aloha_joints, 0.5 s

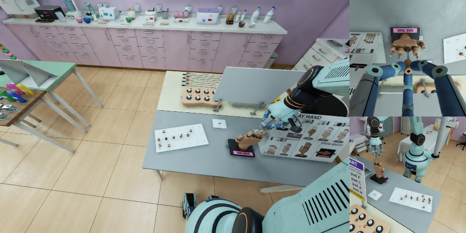R joints 27 9 110 5 54 -89, 377 -190 294, 1 1 -100, 52 86 2, 12, tips 0 -13 146, 12 7 146, -13 8 146. Torso joints 282. Base. Camera 45 216 763, 59 5 -81, 9 -100 0
[0.479, 0.161, 1.921, 0.093, 0.939, -1.559, 0.09, 0.000, -0.013, 0.146, 0.012, 0.007, 0.146, -0.013, 0.008, 0.146, 0.282, 0.000, 0.000, 0.000]

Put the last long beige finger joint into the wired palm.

[0.484, 0.220, 1.970, 0.126, 0.837, -1.593, 0.00, 0.000, -0.005, 0.141, 0.000, 0.001, 0.140, -0.001, 0.002, 0.140, 0.282, 0.000, 0.000, 0.000]
